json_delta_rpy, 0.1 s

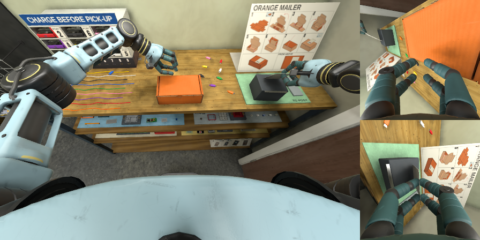R 499 -444 1018, 76 -5 -65, 64 -4 76, 0, tips 19 -7 131, 19 5 131, -19 6 131, -19 -6 131. L 604 18 969, 0 -74 -67, 7 67 -74, 14, tips 18 15 131, 19 -15 131, -19 -15 131, -19 15 131. Base. Camera 119 -3 1351, 48 -1 -88, -2 -100 0

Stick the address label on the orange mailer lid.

{"right": {"position": {"x": 3.7, "y": 21.1, "z": 4.1}, "rotation": {"roll": -0.2, "pitch": -0.6, "yaw": 0.3}}}
